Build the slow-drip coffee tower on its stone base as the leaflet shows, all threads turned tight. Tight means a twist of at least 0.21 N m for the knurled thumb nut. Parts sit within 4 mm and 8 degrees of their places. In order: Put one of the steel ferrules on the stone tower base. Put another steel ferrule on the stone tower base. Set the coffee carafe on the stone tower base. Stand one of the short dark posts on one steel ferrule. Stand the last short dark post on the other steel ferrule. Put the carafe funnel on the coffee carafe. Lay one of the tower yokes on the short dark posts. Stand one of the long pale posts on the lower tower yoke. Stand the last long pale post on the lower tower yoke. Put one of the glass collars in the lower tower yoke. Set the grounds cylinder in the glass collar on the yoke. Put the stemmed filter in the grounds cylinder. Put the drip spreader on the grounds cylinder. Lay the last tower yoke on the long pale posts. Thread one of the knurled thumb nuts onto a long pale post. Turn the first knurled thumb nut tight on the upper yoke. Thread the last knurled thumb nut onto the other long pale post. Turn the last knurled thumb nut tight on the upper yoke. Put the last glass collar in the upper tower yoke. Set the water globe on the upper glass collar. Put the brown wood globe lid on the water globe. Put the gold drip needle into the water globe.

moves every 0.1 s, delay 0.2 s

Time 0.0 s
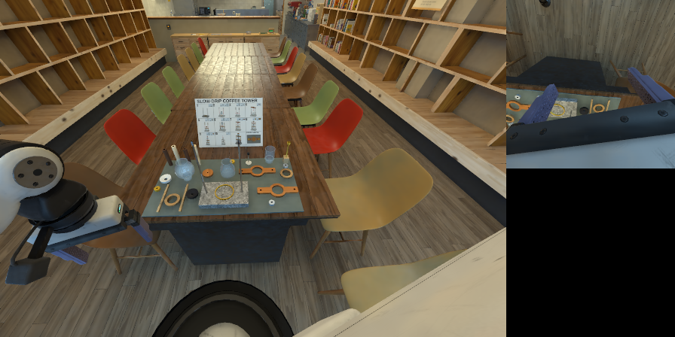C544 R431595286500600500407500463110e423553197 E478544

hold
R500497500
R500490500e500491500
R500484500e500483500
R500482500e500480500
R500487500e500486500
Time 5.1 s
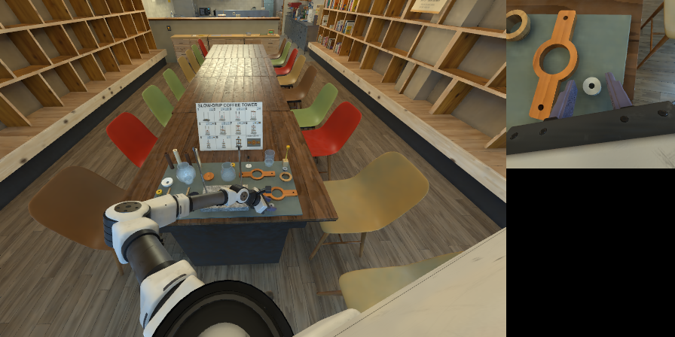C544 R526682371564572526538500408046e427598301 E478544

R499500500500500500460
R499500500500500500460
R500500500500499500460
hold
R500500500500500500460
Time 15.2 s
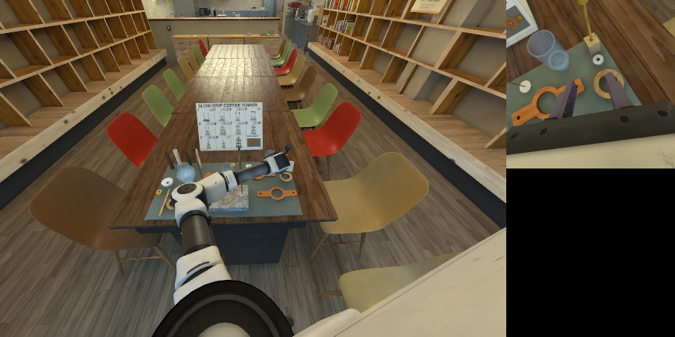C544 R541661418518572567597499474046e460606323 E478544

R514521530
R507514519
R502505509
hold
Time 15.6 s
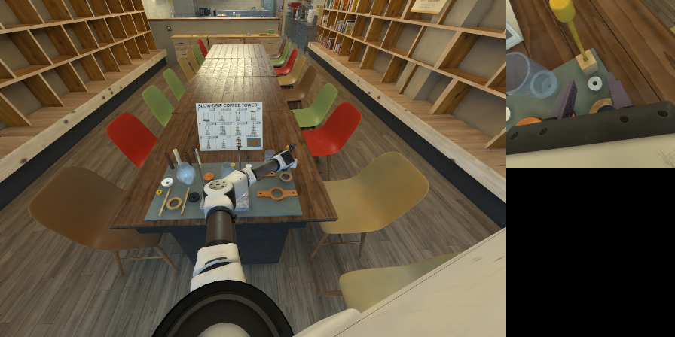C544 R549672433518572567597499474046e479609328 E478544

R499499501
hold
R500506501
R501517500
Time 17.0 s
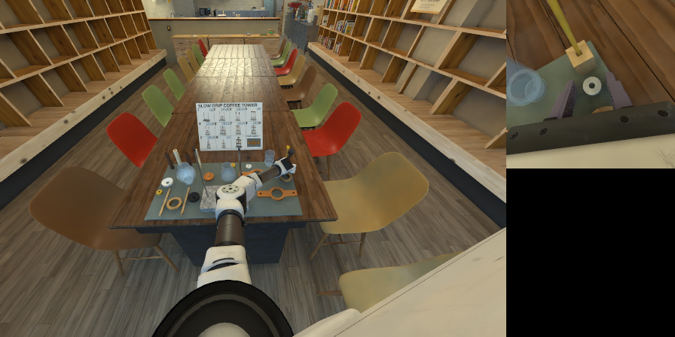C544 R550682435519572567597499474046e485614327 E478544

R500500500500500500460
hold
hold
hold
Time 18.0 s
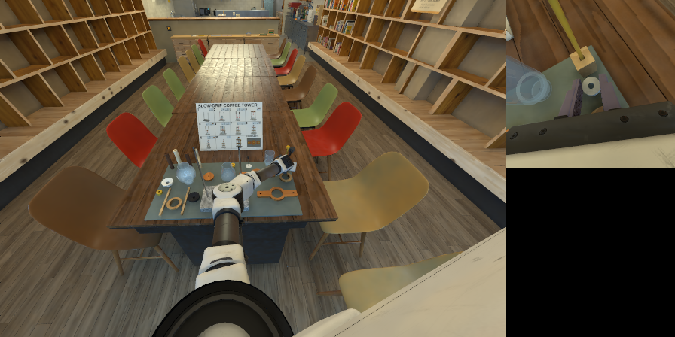C544 R549676434519572567597499474027e481612327 E478544

R474451485
R473451485
R471452486
R469453487
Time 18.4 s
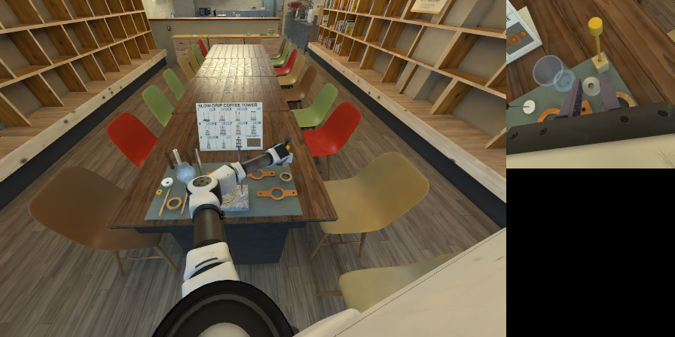C544 R540657429519572567597499474027e465603326 E478544

R466456487500501500500
R464457488500504500500e464474483
R461460488499506500500e464474480
R458461489499506500500e466478478
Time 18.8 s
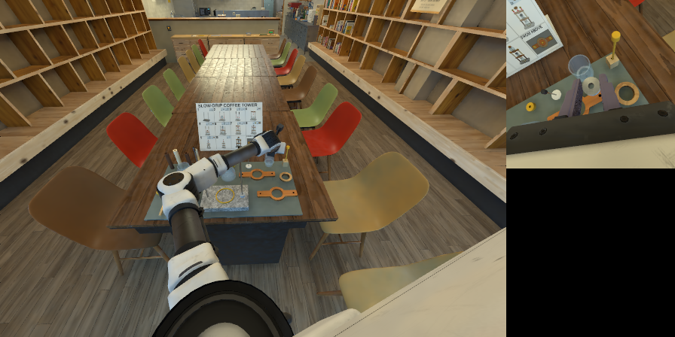C544 R528637424519571567596499473027e450594321 E478544

R457464490500507500500
R455467490500507500500
R453469489500507500500
R453471486500507500500
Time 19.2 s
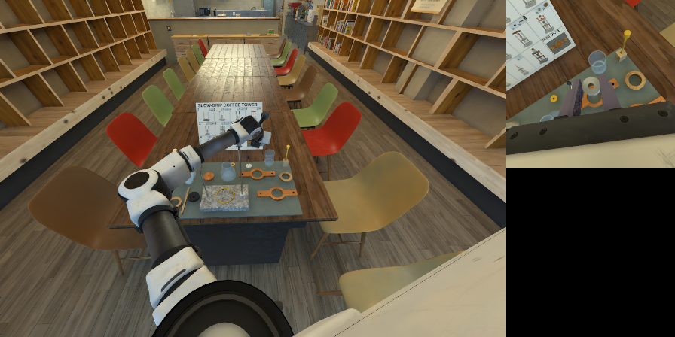C544 R511621419525572565594500465027e436585313 E478544

R453474482500507500500
R454477478499507500500
R455479474499506500500
R455480471500504500500
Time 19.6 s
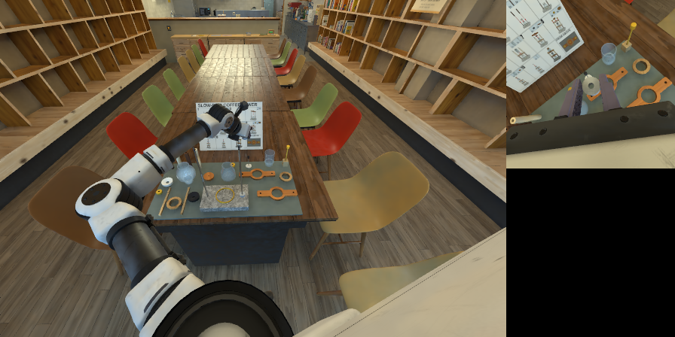C544 R492609413531571563590500456027e425581301 E478544

R455482469500503500500
R456483467
R457485466
R458487465
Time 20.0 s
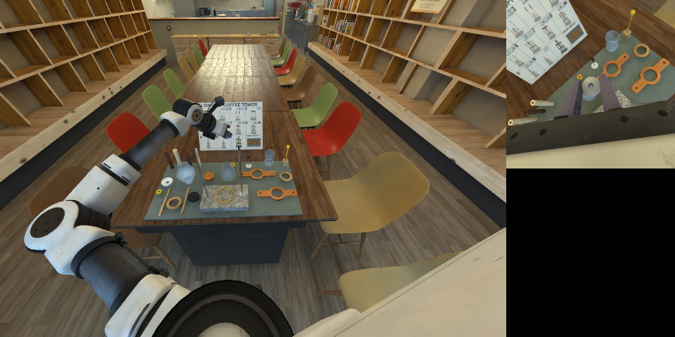C544 R473601402535571561587500450027e415580286 E478544

R463489468
R472492474
R483495483
R492498493
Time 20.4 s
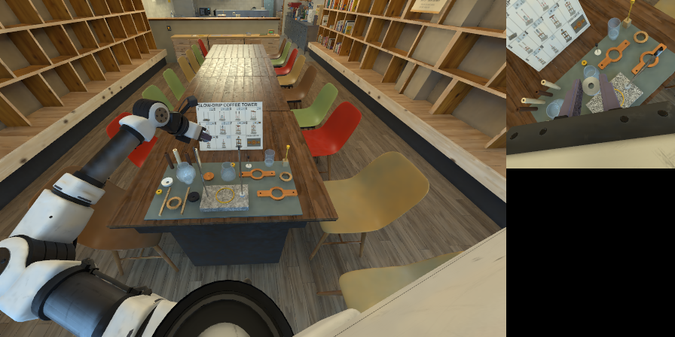C544 R456595388535571560586500450027e409581270 E478544

hold
hold
R500500500
R497501498
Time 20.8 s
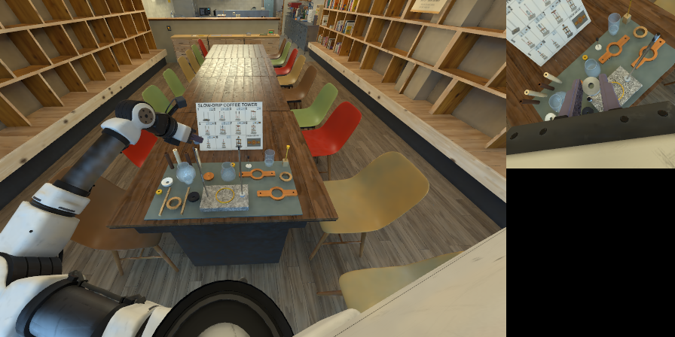C544 R452594383535572560586500449027e407581265 E478544

R493502496
R490504495
R489505495
R492506497
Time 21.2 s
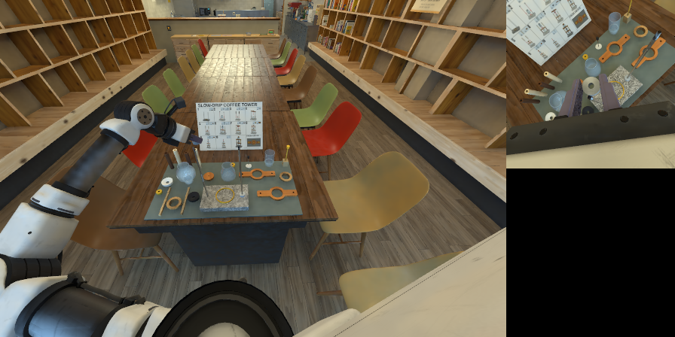C544 R451594383535572560586500449027e407582264 E478544

R496506499
R499506500
R500506500
R500506500
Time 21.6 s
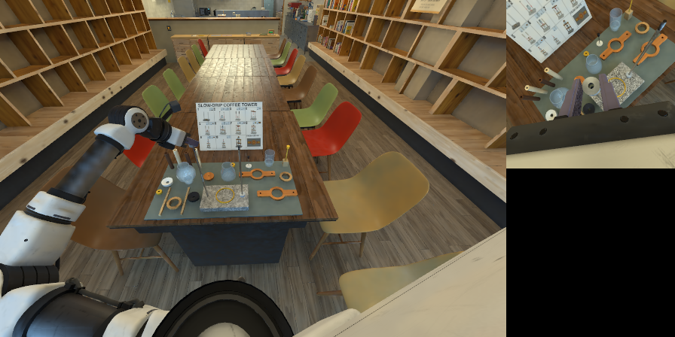C544 R447597381535572560586500449027e407583262 E478544

R500506500
R500504499
R500502499
hold
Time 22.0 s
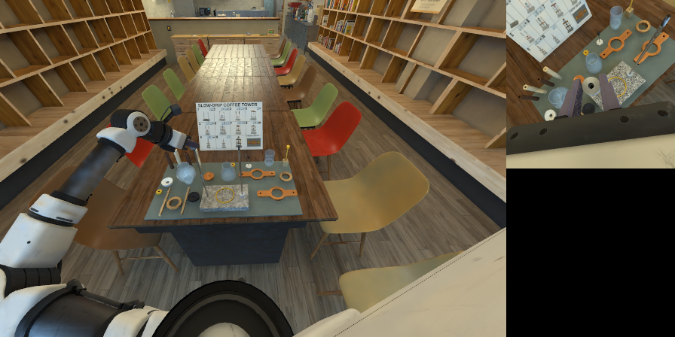C544 R447599382535572560586500450027e407585262 E478544

hold
hold
R500511500e501510500
R500524500
R501534500
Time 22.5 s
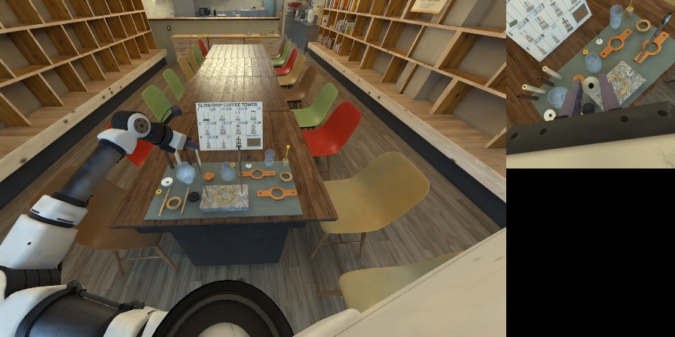C544 R447600381535572560586500450027e407585262 E478544

R500536500
R500536500
R500536500
R500536500
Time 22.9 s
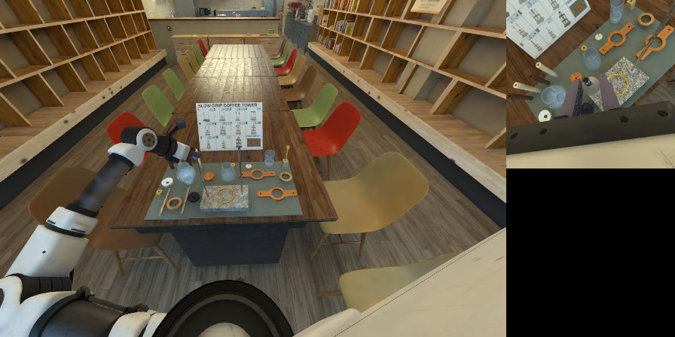C544 R447612381535572560586500450027e407593260 E478544

R500536500
R500537500
R500537500
R500536500
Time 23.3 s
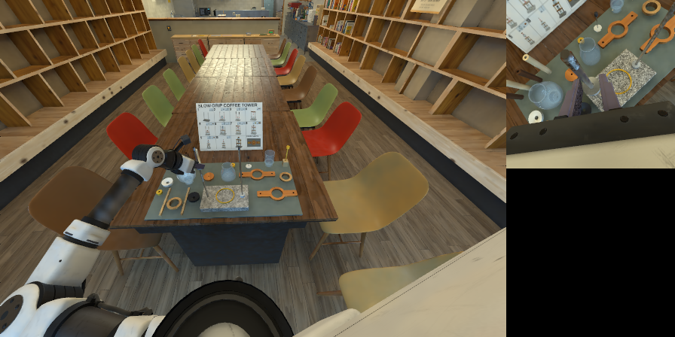C544 R447627382535572560586500450027e409601259 E478544

R500536500
R500536499
R500537499
R500536500
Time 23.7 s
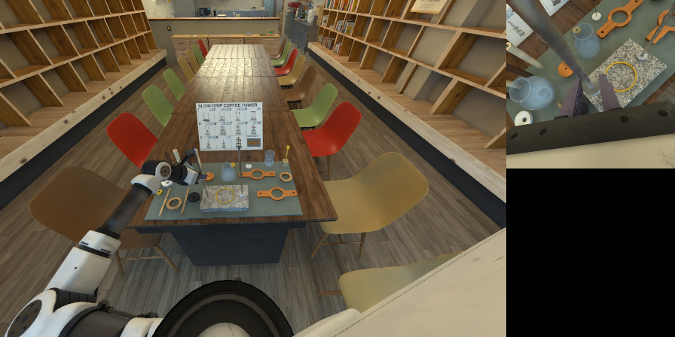C544 R447642382535572560586500450027e411609257 E478544

R500536500
R500536500
R500536500
R500534500
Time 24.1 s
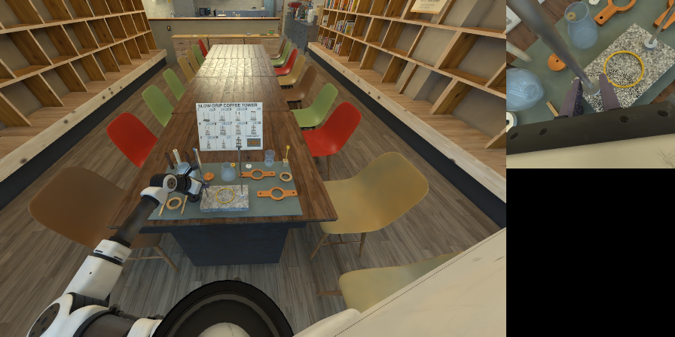C544 R447657382535572560586500450027e413616256 E478544

R501531499
R500522500
R500514500
R500506500
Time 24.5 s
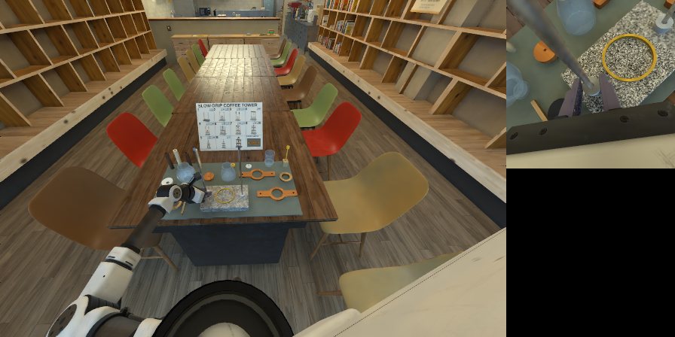C544 R447671382535572560586500450027e416622256 E478544

hold
hold
R500501500500500500512
hold
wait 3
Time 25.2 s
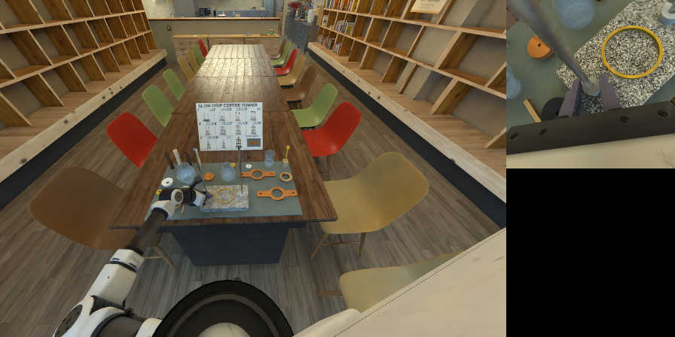C544 R447675382535572560587500450027e417624256 E478544

hold
R498495496
R495488490
R491480486
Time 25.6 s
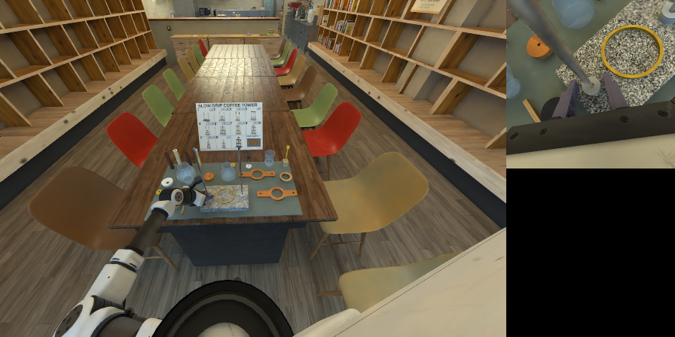C544 R447675382535572560586500450039e417624256 E478544

R491474485e494492484
R493466489500500500535
R498457495
R501449501
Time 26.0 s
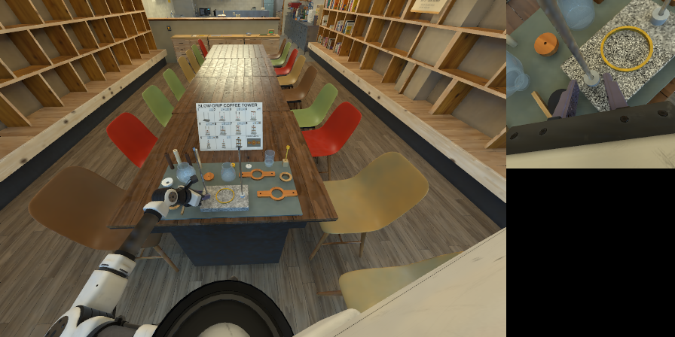C544 R444668377535572560587500450039e415621251 E478544

R504446504499500499500
R504446506499499500500
R504446507498496500500
R505447509498493501500
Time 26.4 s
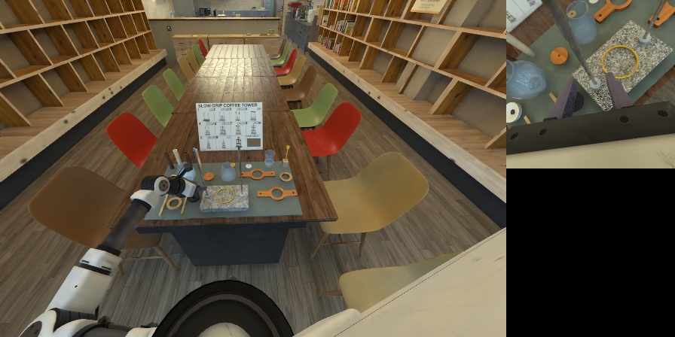C544 R444648376535572560587500450054e411612251 E478544

R506447512497491502500
R508449516496490502500
R510452521495488502500
R514460526495487502500
